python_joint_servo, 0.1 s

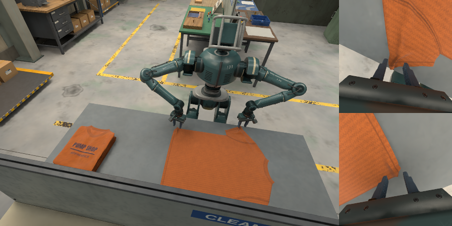R joints 83 58 -122 125 -116 62 -88, 313 -235 847, 0 1 -100, -31 -95 -1, 42. L joints 69 73 -118 140 -134 67 -85, 213 260 848, -1 0 -100, 29 -96 0, 42. Torso joints 460. Base. Camera 1263 -160 1906, -71 -10 -70, -17 98 3
right.servo_j([1.451, 1.014, -2.125, 2.174, -2.030, 1.079, -1.533])
right.gripper.move(0.042)
left.servo_j([1.205, 1.281, -2.067, 2.448, -2.331, 1.161, -1.492])
left.gripper.move(0.042)
torso.move(0.460)
base.move(0.000, 0.000, 0.000)

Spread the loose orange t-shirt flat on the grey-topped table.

right.servo_j([1.431, 1.029, -2.102, 2.184, -2.038, 1.093, -1.390])
left.servo_j([1.186, 1.291, -2.043, 2.450, -2.329, 1.164, -1.364])
